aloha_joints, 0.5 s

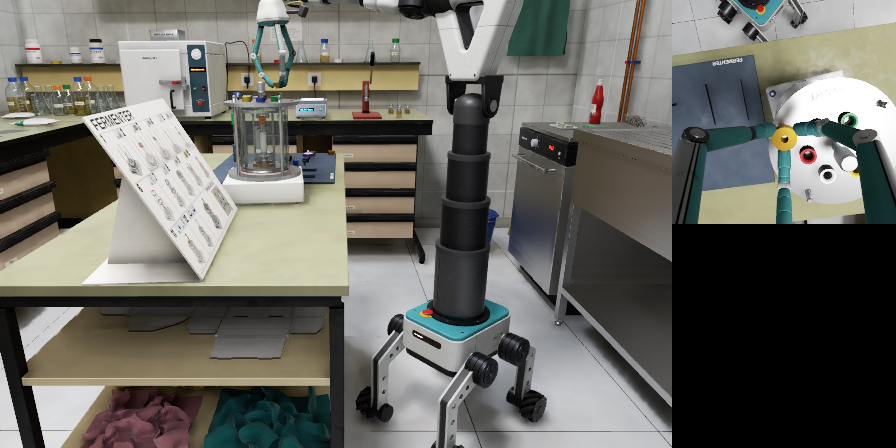R joints 104 65 -99 103 -80 92 -155, 462 -288 1109, -4 5 -100, 98 21 -3, 22, tips 0 -16 198, 15 9 199, -15 9 198. Torso joints 456. Base. Camera 1223 870 1157, -61 -74 -30, -77 64 0
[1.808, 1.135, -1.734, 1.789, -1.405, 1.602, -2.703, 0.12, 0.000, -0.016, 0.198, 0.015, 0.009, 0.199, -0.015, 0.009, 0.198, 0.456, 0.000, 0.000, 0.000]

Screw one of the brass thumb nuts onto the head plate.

[1.809, 1.139, -1.734, 1.802, -1.414, 1.603, -2.710, 0.04, 0.000, -0.002, 0.194, -0.007, -0.002, 0.191, 0.006, -0.002, 0.189, 0.456, 0.000, 0.000, 0.000]
